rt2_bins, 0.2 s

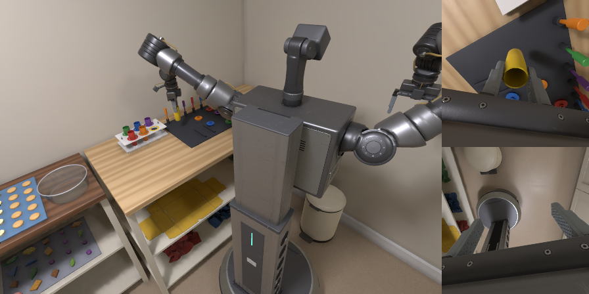R 427 -310 271, 0 0 -100, 0 -100 0, 110. L 126 712 149, 1 0 -100, 76 65 0, 35. Base. Camera -635 -289 754, 60 54 -59, 63 -77 -7

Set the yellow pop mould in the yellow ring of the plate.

0 128 128 128 128 128 128 0 95 145 131 128 128 128 188 128 128 128
